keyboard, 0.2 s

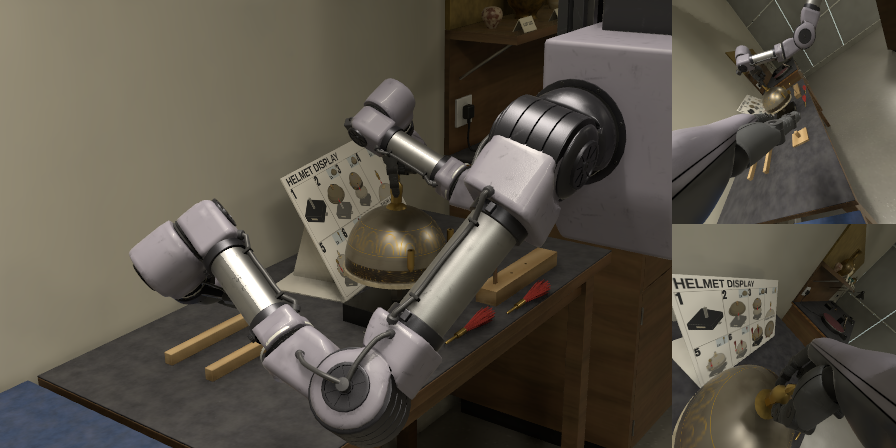R 103 611 1899, -1 100 0, 30 1 95, 9, tips 13 30 124, 22 64 125, 5 44 65, -12 41 58, -27 39 53. L -160 630 1279, 6 98 18, -39 19 -90, 42, tips 69 -88 86, 30 -140 101, 5 -149 106, -20 -141 101, -44 -119 89. Base. Camera 1674, -1 34 94, 100 3 0

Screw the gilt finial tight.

R> e23 x9 middle 0 0 -1 ring 0 1 -1 little 0 1 -1 L> x1
